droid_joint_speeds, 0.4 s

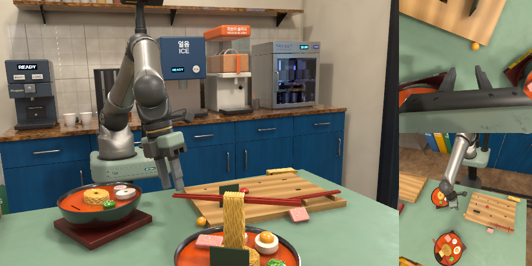R joints -20 44 -28 76 32 60 52, 684 73 964, 13 15 -98, 91 38 18, 41. Torso joints 499. Base. Camera 1393 -101 1224, -93 32 -19, 33 94 -3

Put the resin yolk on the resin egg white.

[0.14, 0.43, 0.04, -0.65, 0.19, 0.49, 0.67, 0.63, 0.000, 0.000, 0.000, 0.000]
